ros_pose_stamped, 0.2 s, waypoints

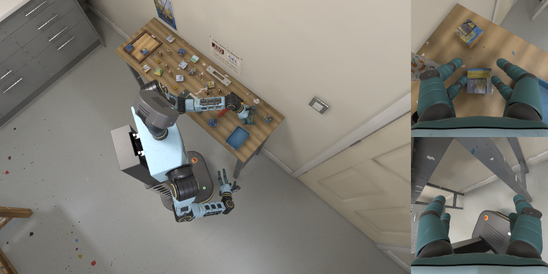R 301 -175 691, 33 78 -54, 36 -63 -69, 112, tips 19 -66 131, 19 66 131, -19 66 131, -19 -66 131. L 564 88 863, 54 -33 -78, -52 -85 0, 57, tips 19 37 131, 19 -37 131, -19 -30 131, -19 30 131. Base. Camera 156 -413 2324, 6 32 -95, 94 -34 -5
right_pose: {position: {x: 0.3009, y: -0.1749, z: 0.6914}, orientation: {x: -0.872, y: -0.093, z: -0.235, w: 0.420}}
right_gripper: {position: 0.1117}
right_thumb: {thumb_x: 0.0186, thumb_y: -0.0659, thumb_z: 0.1311}
right_index: {index_x: 0.0186, index_y: 0.0658, index_z: 0.1312}
right_middle: {middle_x: -0.0186, middle_y: 0.0658, middle_z: 0.1312}
right_ring: {ring_x: -0.0186, ring_y: -0.0658, ring_z: 0.1312}
left_pose: {position: {x: 0.5639, y: 0.0881, z: 0.8628}, orientation: {x: 0.907, y: -0.255, z: 0.323, w: 0.092}}
left_gripper: {position: 0.0572}
left_thumb: {thumb_x: 0.0186, thumb_y: 0.0365, thumb_z: 0.1310}
left_index: {index_x: 0.0186, index_y: -0.0369, index_z: 0.1314}
left_middle: {middle_x: -0.0186, middle_y: -0.0297, middle_z: 0.1313}
left_ring: {ring_x: -0.0186, ring_y: 0.0295, ring_z: 0.1312}
base: {forward: 0.0000, left: 0.0000, turn_left: 0.000}

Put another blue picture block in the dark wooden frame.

right_pose: {position: {x: 0.3009, y: -0.1750, z: 0.6914}, orientation: {x: -0.872, y: -0.092, z: -0.235, w: 0.420}}
right_thumb: {thumb_x: 0.0186, thumb_y: -0.0658, thumb_z: 0.1312}
right_index: {index_x: 0.0186, index_y: 0.0657, index_z: 0.1312}
right_middle: {middle_x: -0.0186, middle_y: 0.0657, middle_z: 0.1312}
right_ring: {ring_x: -0.0186, ring_y: -0.0657, ring_z: 0.1312}
left_pose: {position: {x: 0.5590, y: 0.0992, z: 0.9065}, orientation: {x: 0.912, y: -0.237, z: 0.323, w: 0.085}}
left_gripper: {position: 0.0567}
left_middle: {middle_x: -0.0186, middle_y: -0.0156, middle_z: 0.1284}
left_ring: {ring_x: -0.0186, ring_y: 0.0155, ring_z: 0.1283}
base: {forward: 0.0000, left: -0.0001, turn_left: 0.000}
